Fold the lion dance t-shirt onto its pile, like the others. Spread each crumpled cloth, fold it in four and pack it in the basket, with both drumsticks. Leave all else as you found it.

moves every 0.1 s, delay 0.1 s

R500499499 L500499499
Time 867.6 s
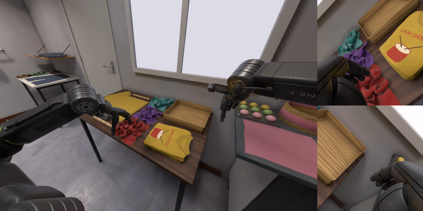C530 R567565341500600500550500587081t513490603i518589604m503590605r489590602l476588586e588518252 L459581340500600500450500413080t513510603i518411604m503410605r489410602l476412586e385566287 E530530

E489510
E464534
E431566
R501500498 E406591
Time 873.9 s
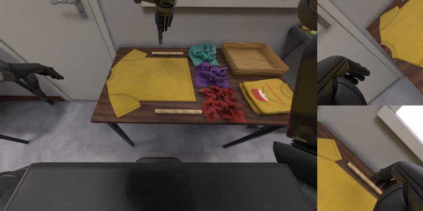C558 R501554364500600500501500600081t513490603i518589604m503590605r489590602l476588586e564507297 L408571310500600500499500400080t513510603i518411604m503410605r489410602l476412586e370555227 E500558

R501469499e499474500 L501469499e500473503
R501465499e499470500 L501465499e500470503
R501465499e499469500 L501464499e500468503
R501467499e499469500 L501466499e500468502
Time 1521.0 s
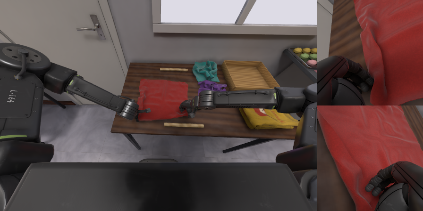C558 R539641321512598484443521579044t512511605i518567605m503568605r489568603l476568593e610559284 L468641315506598481529480407043t512489604i518432605m503434605r490433603l476432592e411547304 E500558

hold
hold
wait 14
R500492497501501501500 L498492497501500500500
R501484494501502502500 L496484495502501501500e495488497
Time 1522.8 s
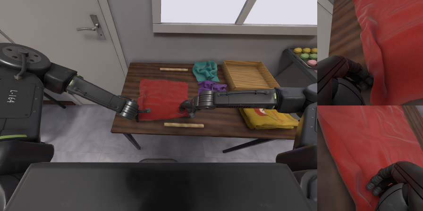C558 R539641321512598484443521579046t512510605i518568605m503568605r490569602l477571592e610559284 L468641315506598481529480407046t512490604i518431605m503431605r489431603l477429592e411547304 E500558

R503475493502504502500 L494474494503503501500e492480494
R505468493503505503500 L493467494504504501500e491473492
R506463495504507503500 L491463497504506501500e487470488
R507460497505510503500 L490460501505508502500
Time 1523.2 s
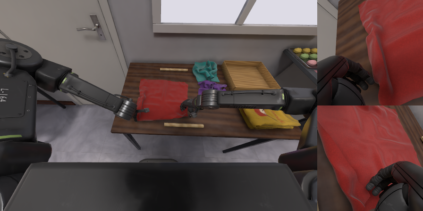C558 R539635319510598485445518581046t512510605i518568605m503568605r490569602l477571592e612557281 L466635314505598483527482405046t512490604i518431605m503431605r489431603l477429592e409543303 E500558

R507460499505512503500 L488460506506511502500
R507461502506513503500 L488461509506512501500
R507466503505513503500 L488466511506512501500e474482476
R506471505505512502500 L490471511505511501500e474492477
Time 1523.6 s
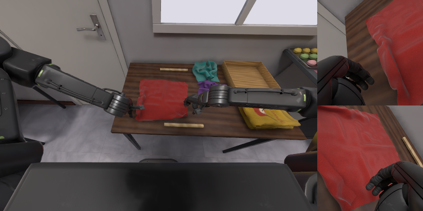C558 R541625319506599489452513587046t512510605i518568605m503568605r490569602l477571592e617554275 L464624315502599488520487403046t512490604i518431605m503431605r489431603l477429592e404534297 E500558

R504480503e503492496 L492481509
hold
R501495500 L498496502501502500500
hold
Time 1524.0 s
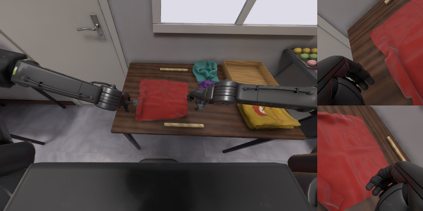C558 R543616321502600493463507592046t512510605i518568605m503568605r490569602l477571592e618552273 L461616319501600492509492401046t512490604i518431605m503431605r489431603l477429592e397531292 E500558

L500499499
hold
R500500500500501500500t500498500i500502500m500502500r500502500l500502500 L500499500t500502500i500498500m500498500r500498500l500498500
R500500504501503500500t500494500i500506500m500506500r500506500l500503500 L501500507501501500500t500504500i500496500m500496500r500496500
R500500509501505501500l500503500 L503500514501502500500e502506503
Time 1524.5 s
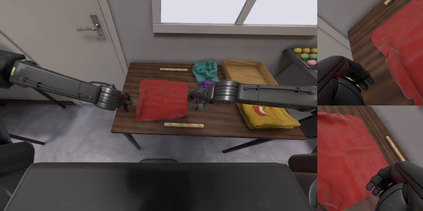C558 R543616321502600493463507593047t512510605i518569605m503569605r490569602l477571592e618551273 L460616319501600493508493401047t512490604i518431605m503431605r489431603l477429592e397532291 E500558

R499501514502508501500 L505501523502504500500e501512504
R499502519502510501500l500502499 L507502529502505500500e502513506
R499503522503512500500 L508504534503506500500e502518507
R499504525503513500500 L509506537503506500500e505518509
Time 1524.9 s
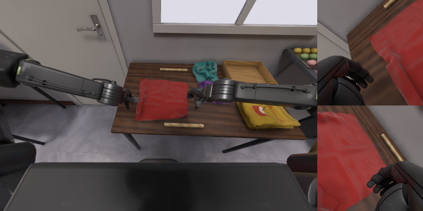C558 R543616325501600495469506595057t512504605i518574605m503574605r490575602l477575592e617552275 L462616325500600494505494400053t512494604i518427605m503428605r489427603l477427592e397534292 E500558

R499507527503514500500 L510508540504506500500e508516511
R499509528503514500500l500501500 L512509542503506500500e514512514
R499512530503515500500 L513512543503507500500e519509516
R499515531503516500500 L515515545503507499500e523511518
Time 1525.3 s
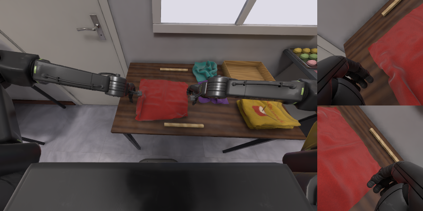C558 R543618333501600497483503598058t512504605i518574605m503574605r490575602l477576591e613553280 L465618336499600497499497400054t512494604i518427605m503427605r489427603l477427592e400538295 E500558

R499521533503517500500 L516520545503507499500
R499526532503517500500 L516524543503507499500
R499531528502514500500 L514528537503506499500
R499533522502510500500 L511530529
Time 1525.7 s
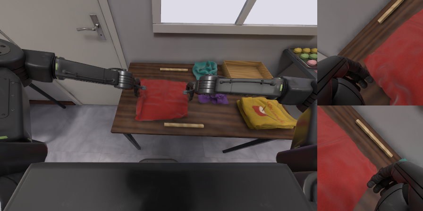C558 R543623341500600499498501600058t512504605i518574605m503574605r490575602l477577591e608556287 L469623348500600498492498400054t512494604i518427605m503427605r489427603l477427592e407542301 E500558

R499533514501506500500 L507531519502503500500
R500532508e488516508 L504531511
R500529504e490514506 L501530506
R500525502e492512504 L500527503e504526502
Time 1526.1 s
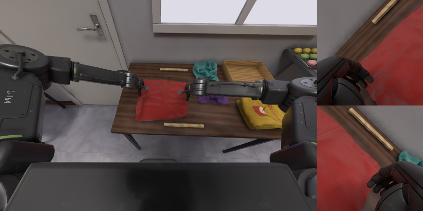C558 R543633348500600500509500600058t512504605i518574605m503574605r490575602l477577591e603562290 L472632357500600500488500401054t512494604i518427605m503427605r489427603l477427592e412549304 E500558

R500517500e495509503 L500519501e502522499
L500511499
hold
hold
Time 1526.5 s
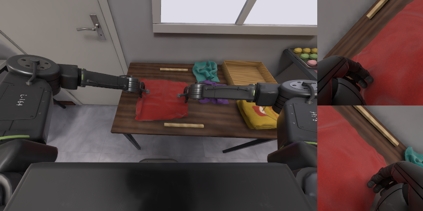C558 R543640349500600500509500600058t512504605i518574605m503574605r490575602l477577591e601565291 L473640359500600500487500401054t512494604i518427605m503427605r489427603l477427592e413555304 E500558

hold
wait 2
R500501500 L499501500
R499502500 L500502500
R499504500501500500500 L500503500
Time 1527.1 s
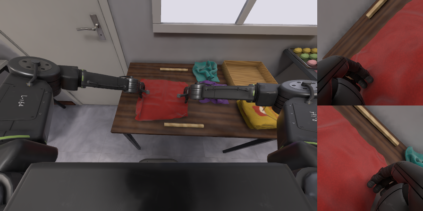C558 R543640349500600500509500600058t512504605i518574605m503574605r490575602l477577591e601565291 L473640359500600501487501401054t512494604i518427605m503427605r489427603l477427592e413556304 E500558

R499504499 L500504499
hold
hold
R500500499
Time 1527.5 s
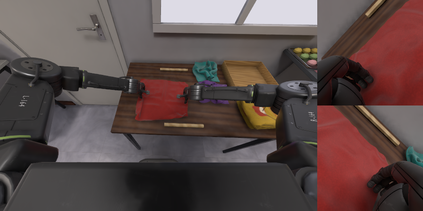C558 R542642349500600501509499600058t512504605i518574605m503574605r490575602l477577591e601566291 L473642359500600501487501401054t512494604i518427605m503427605r489427603l477427592e413557304 E500558

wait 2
R500500499 L500500500
R500501499 L500502499
R500502499 L500503499
R500503499 L500504499
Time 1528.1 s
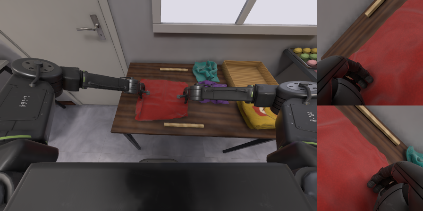C558 R543642349500600501509499600058t512504605i518574605m503574605r490575602l477577591e601566291 L473642359500600501487501401054t512494604i518427605m503427605r489427603l477427592e413557304 E500558

R499503499 L500504499
R499503499 L500504499
R500503499 L499505499
hold
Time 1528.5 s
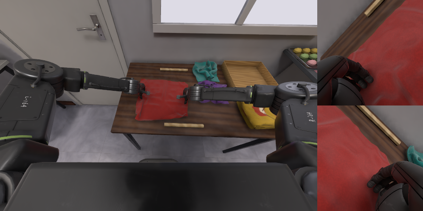C558 R542643350500600501509499600058t512504605i518574605m503575605r490575602l477577591e600567292 L473643359500600501487501401054t512494604i518427605m503428605r489427603l477427592e413558305 E500558

R500503500 L499504499
hold
Rt501499500 L499503499t501500501
hold
Lm500499501
hold
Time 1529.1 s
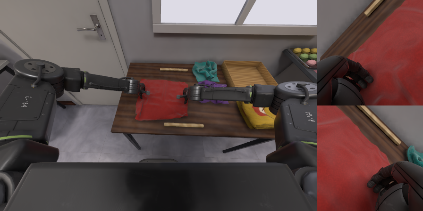C558 R542643350500600501509499600058t512504604i518574605m503574605r490575602l477577591e600567292 L473643359500600501487501401054t512494604i518427605m503428605r489427603l477427592e414558305 E500558

R500503499 Lt501500500
Rm501501501
Rt502500500
Rt501506500i500494500m500494500r500494500l500493501 Lt500496500i500506500m500505500r500505500l500506500
Rt501512500i500488500m500489500r500489500l500487501 Lt500491500i500512500m500511500r500511500l500512500
R500502499t500513500i500487500m500488500r500488500l500487500 L500503499t500489500i500512500m500512500r500512500l500512500
Rt501513500i500488500m500488500r500488500l500490500 Lt500489500i500512500m500512500r500512500l500512500
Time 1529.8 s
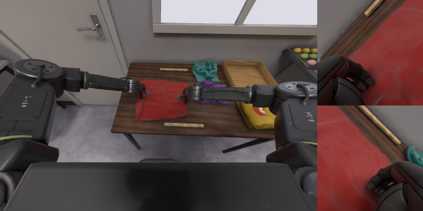C558 R542643350500600501509499600047t512507604i518566605m503568605r490567602l477567592e600567292 L473643359500600501487501401045t512492605i518435605m503434605r489435603l477436592e414558305 E500558

Rt501512500i500489500m500488500r500488500l500490500 Lt500489500i500510500m500511500r500506500l500505500
Rt501511500i500495500m500493500r500495500l500495500 Lt501489500i500505500m500505500r500506500l500504500
Rt500511500i500495500m500495500r500495500l500495500 L499503500t501488500i500504500m500504500r500505500
Rt501505499i500496499r500494500l500494500 Lt501493498i500504499m500502499r500507499l500505500
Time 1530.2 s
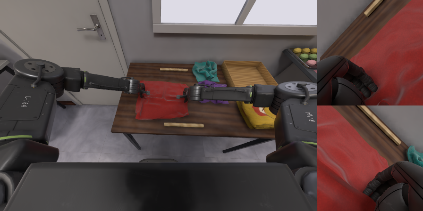C558 R542643350500600501509499600025t512518605i518555605m503555605r490556602l477557592e600567293 L473643359500600500487500401026t511485605i518446605m503445605r489444603l477444592e414558306 E500558

Rt502516495i499489497m500494498r500492500l500493500 L499503500t502482495i500511497m500507498r500509499l500508500
Rt503526490i499484495m500491497r500493500l500494500 Lt503473490i499516495m500510497r500508500l500508500
Rt503526490i499486495m500491497 Lt503475491i499514495
Rt502515494r500497500l500497500 Lt502485494m500505499r501504500l500503500
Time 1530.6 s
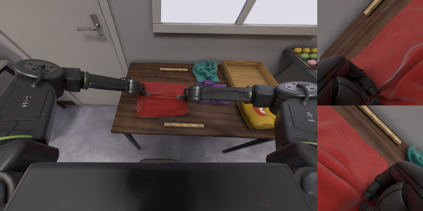C558 R542643350500600501509499600001t514533601i517545603m503549603r490548602l477549592e600567292 L473643359500600500487500401001t513468601i517456603m503453603r489453602l477452592e414558305 E500558

Rt501510496i500492497m500497500r500497500l500497500 L499501498t501490497i500507498r500503500l500503500
R500501499t500506498i500494498m500499501r500497500l500496500 L499502499t501495499i500506499m501503500r500503500l500503500
R500502500t500502500i500495500m500500502r500497500 L500503499t500498500i500504500r500503500l500503500
Rt500499501i500496500r500497500l500497500 Lt500499501m500502501r500504499l500503500
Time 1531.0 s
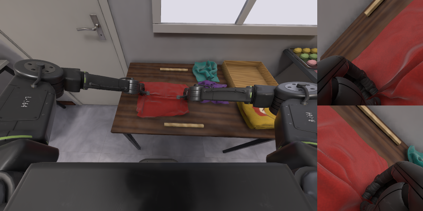C558 R542643350500600501509499600000t514534601i517546604m503544603r489544603l477545592e600567292 L473643359500600501487501401000t513468602i518456604m504455604r489457603l477456592e413558305 E500558

Rt499498501i500497500r500497500 Lt500500501r500504499l500503500
R500503499t499499501i500498500l500498500 Lt500500501i500502500l500503500
Rt499498501r500498500 Lt500501500m500501500r501503500
Rt500498501i500499500m500501501l500498500
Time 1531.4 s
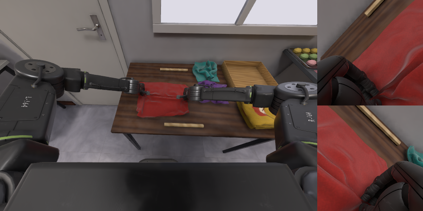C558 R542643350500600501509499600000t513531603i517544604m503545604r489541603l476543592e600567292 L473643360500600501487501401001t513470604i517457605m503456605r489460602l477459592e414558305 E500558

Rt500497501 Lt500501500i500501500
Lt500501501
Ri500500501 Lm500500501
L499504498t500501501
hold
Rm500500501r500499500 Li500501500m500501500
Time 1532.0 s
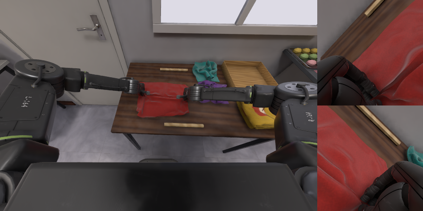C558 R542643350500600501509499600002t513530603i517543605m503545605r489540603l476541592e600567292 L473643360500600501487501401001t513471604i517457605m503457605r490461603l477460592e414558305 E500558

Rl501499500
Rt499500500i500500499m500499500 Lt499500500i500502500
R500503499t500505499i500497499m500498500 L499503498t500494498i500505498m500503499
R500502499t501511497i500493498m500497499 L499502498t501488496i499508497m500504498
R501501499t501515494i499491496m500496498 Lt501483494i499510496m500505498
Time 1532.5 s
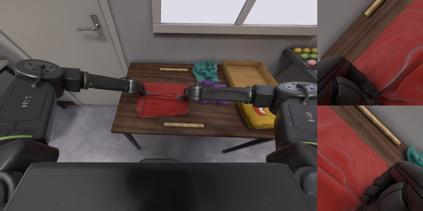C558 R542643350500600501509499600001t513530603i517543605m503544605r489539603l477540592e600567292 L473643360500600501487501401001t513471604i518458605m503457605r490461603l477460592e414558305 E500558

Rt501516494i499491496r500499499
Ri499491496m500497499 Lm501505498
Lt501483494i499510496m501506498
Lt501482493
Ri500489496 Li498511495m501507497
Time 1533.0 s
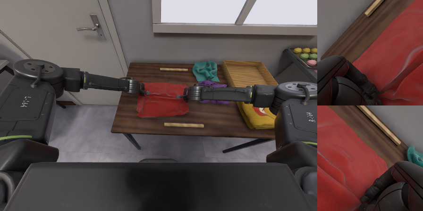C558 R542643350500600501509499600000t513532603i517542605m503540604r489538602l477540592e600567292 L473643359500600501487501401000t514471604i520459605m503458605r490461603l477460592e413558305 E500558

Lt501481493
Rt502516494m501498499
Rt502517494m501496499 Li494509496
hold
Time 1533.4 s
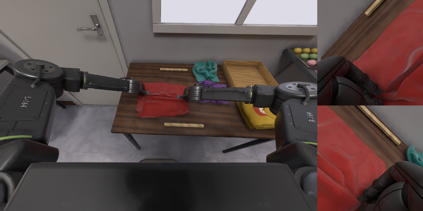C558 R543643350500600501509499600000t513532603i520541605m503540604r489538602l477540592e600567292 L473643359500600501487501401000t514471604i522460605m504458605r490461603l477460592e413558305 E500558

hold
R500494499t501517493i496489495 L500496499i500511495
R500487499m500495498 L499490499
R500478499 L499482499
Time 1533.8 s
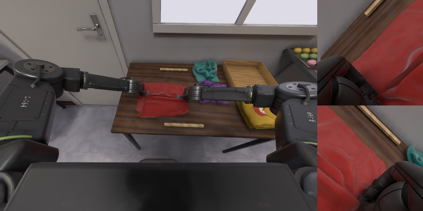C558 R543642350500600501509499600000t513533604i521541605m504540605r489538602l477540592e600567292 L473642359500600501487501401000t512471604i514459605m505459605r490462603l477460592e413558305 E500558

R500471499501500500500 L499475499501500499500
R501466498502500499500 L499471498502500499500
R501462499e506482498 L499469499e493481498
R500459500503500499500e506479498 L499466499502500500500e494479496
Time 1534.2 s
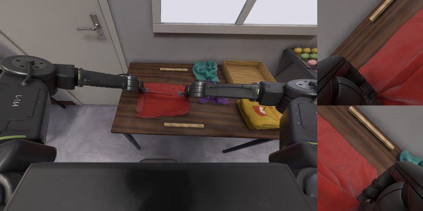C558 R543635349500600502509498600000t513533604i521541605m503540605r489538602l477540592e602563290 L473637359500600501487501401000t512471604i514458605m505459605r490462603l477460592e411555304 E500558

R498455502504499500500 L499464499502499500500e493478496
R497452504505498499500 L498460499503499500500e492479495
R496449506506497499500 L496458499504498499500e490478493
R495450509506496499500 L495455499505497499500e490476492
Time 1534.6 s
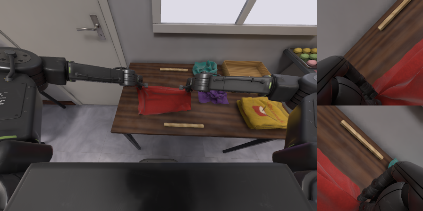C558 R542621350501600506508494599000t513533604i521541605m503540605r489538602l477540592e604557290 L472625359501600504488504401000t512470604i514458605m505459605r490462602l477460592e409549302 E500558

R493452512507494499500 L494455498506496499500
R491457516507492500500 L494456498506495499500
R489461519507490500500 L493459497507495500500
R485465525508487501500t502517493 L491462495507493500500
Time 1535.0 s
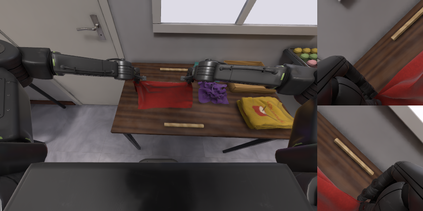C558 R540607355501599513502487599000t513533604i521541605m503540605r489538602l477540592e605551289 L470611359502599510492511401000t512470604i514458605m505459605r490462602l477460592e405541300 E500558

R481467530508484501500 L488464491507491501500
R476471535508481501500e486489512 L485466486507488501500
R473474538507479502500 L482468481507485502500
R471480540507478502500 L480472479507483503500e495485492
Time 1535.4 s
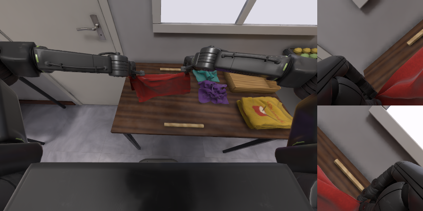C558 R535597364498598520486480597000t513533604i521541605m503540605r489538602l477540592e603548291 L467600357500598518502518402000t512470604i514458605m505459605r490462602l477460592e401537296 E500558

R470484540507478503500 L480477479507482503500e499481494
R470490539506479503500 L481483482506482504500e504478497
R470495537505480503500 L482489486505483504500e509478500
R469498536505481502500 L484494490504483504500e518472503
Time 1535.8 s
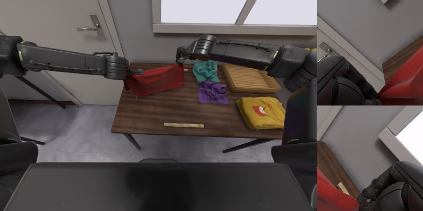C558 R526593377490597524465474590000t513533604i521541605m503540605r489538602l477540592e597546296 L461594351493597524519525405000t512470604i514458605m505459605r490462602l477460592e400532294 E500558

R468499535504482502500 L486497493503484504500e524467504
R467499533504483502500 L487498495503484504500e529463504
R468499532504483502500 L488499496502485504500e532465504
R468499530504484502500 L489498497502486503500e532468503
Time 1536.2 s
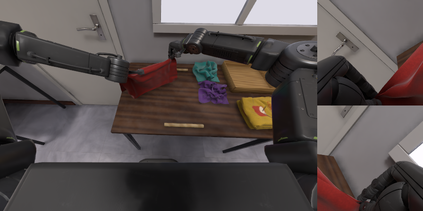C558 R516592387484596525449471581000t513533604i521541605m503540605r489538602l477540592e587545302 L456593349486595526533529410000t512470604i514458605m505459605r490462602l477460592e405523294 E500558

R469499529503485502500 L490498498501486503500e531473503
R470500527503487502500 L491499499501487503500e529478503
R472500524502488502500 L491499499500488503500e526483503
R474501521502489502500 L493499499500490503500e522487503
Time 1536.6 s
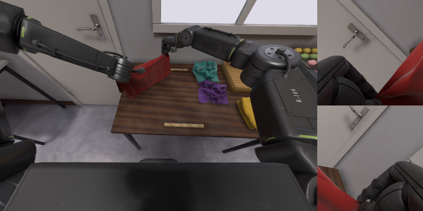C558 R508592396479595524438468572000t513533604i521541605m503540605r489538602l477540592e574551308 L453593349480595525543531415000t512470604i514458605m505459605r490462602l477460592e414514295 E500558

R478501517501490501500 L494498498500491502500e519490502
R484502510
hold
R496501500
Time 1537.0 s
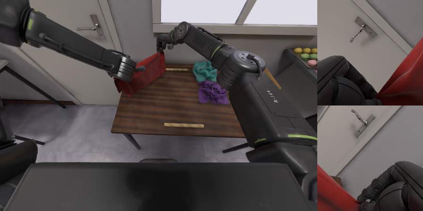C558 R500592402475594523431467564000t513533604i521541605m503540605r489538602l477540592e559556311 L451592349476594523551533420000t512470604i514458605m505459605r490462602l477460592e420510295 E500558

hold
hold
hold
hold
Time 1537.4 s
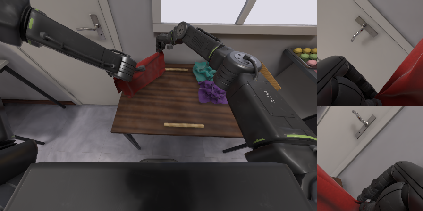C558 R499592403475594523431466564000t513533604i521541605m503540605r489538602l477540592e557557311 L451592349475594523551533421000t512470604i514458605m505459605r490462602l477460592e421510295 E500558

L500500499
R501499497
R501499496 L501501499
hold
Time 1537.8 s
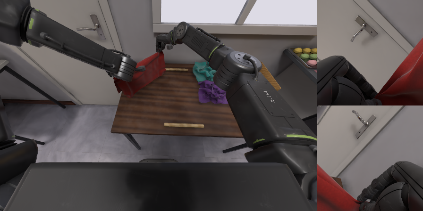C558 R499592403475594523431466564000t513533604i521541605m503540605r489538602l477540592e557557311 L451592349475594523551533421000t512470604i514458605m505459605r490462602l477460592e421510295 E500558

hold
hold
hold
hold
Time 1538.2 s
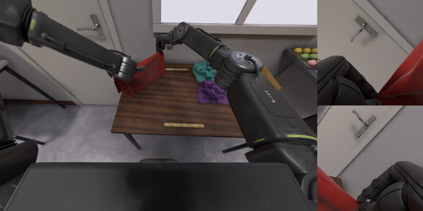C558 R499592402475594523431466564000t513533604i521541605m503540605r489538602l477540592e558557311 L451593349475594523551533421000t512470604i514458605m505459605r490462602l477460592e421510295 E500558

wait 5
R500503498501499501500 L500503499501500501500
R500507498501499502500 L499508499501500502500e508503506
R500513498502499502500 L499513500502500502500e512505508
R500516498502500502500 L499516500502500502500e515505509
R500519498502500502500 L500519499502500502500e519506510
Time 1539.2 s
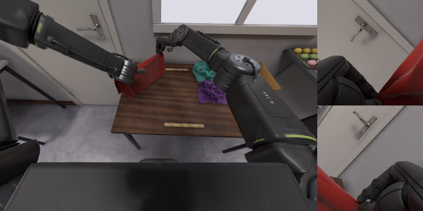C558 R499595402474594524431465563000t513533604i521541605m503540605r489538602l477540592e558558311 L451595349474594524551534421000t512470604i514458605m505459605r490462602l477460592e422511296 E500558

R501521497 L501521498502500502500e520507511
R504520495 L504521496e519509511
R507518491 L507518493
R512513487 L512513489500500500500
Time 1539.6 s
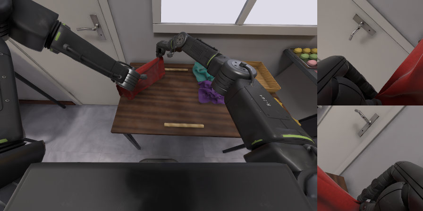C558 R500601402472593525431463562000t513533604i521540605m503540605r489538602l477540592e558562310 L451602349472593525550536422000t512470604i514458605m505459605r490462602l477460592e428513299 E500558

R516507484499500499500 L516507484499500499500e515502505
R520503480498500498500 L520503481498500498500e517498503
R522501478497500497500 L522501479497500497500e518495501
R522501477497500497500 L522501479497500496500e517496501
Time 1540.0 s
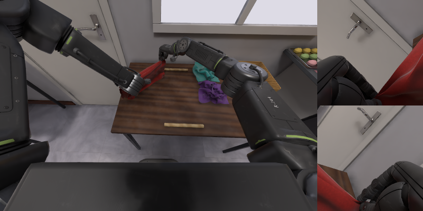C558 R503604399473593525431464563000t513533604i521540605m503540605r489538602l477540592e566564309 L455604345473593525550536421000t512470604i514458605m505459605r490462602l477460592e432514301 E500558

R521502478497500497500 L522502480497500496500e515497501
R520503480496500497500 L520503481496500496500e512500501
R518504482496499496500 L518505483496500496500e510502502
R516505484496499496500 L516506484496500496500
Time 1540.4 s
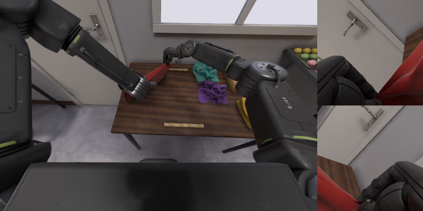C558 R511605392477595521430468564000t513533604i521540605m503540605r489538602l477540592e576561306 L462605338477595521552531420000t512470604i514458605m505459605r490462602l477460592e437513301 E500558

R514505485496500496500 L514506486497500496500
R513506487497500496500 L513506487497500496500
R511505488497500497500 L511505489497500497500
hold
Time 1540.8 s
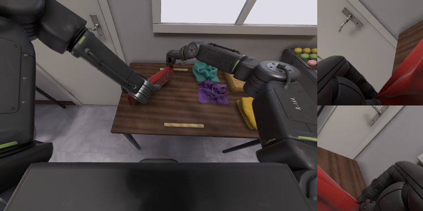C558 R515607388480596518429473565000t513533604i521541605m503540605r489538602l477540592e581560305 L466607335480596518553526419000t512470604i514458605m505459605r490462602l477460592e439513302 E500558

hold
R501500497499500499500
hold
hold
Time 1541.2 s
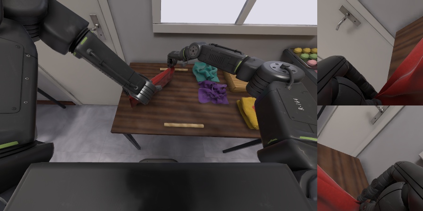C558 R517608386481597516428475565000t513533604i521541605m503540605r489538602l477540592e583559304 L468608333482597516553524419000t512470604i514458605m505459605r490462602l477460592e440514302 E500558

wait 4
R499499500
hold
hold
hold
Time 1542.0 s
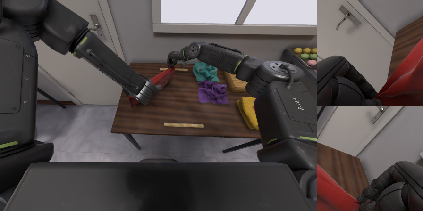C558 R517608386482597516428476565000t513533604i521541605m503540605r489538602l477540592e583559304 L468608333482597516553524419000t512470604i514458605m505459605r490462602l477460592e440514302 E500558

hold
R502500496 L502500496500501499500
R505501493500500499500 L505501493499502499500
R509503490 L509503490499503499500
R511504488499500498500 L511505489498504499500
R512506486498500498500 L513507488498504498500
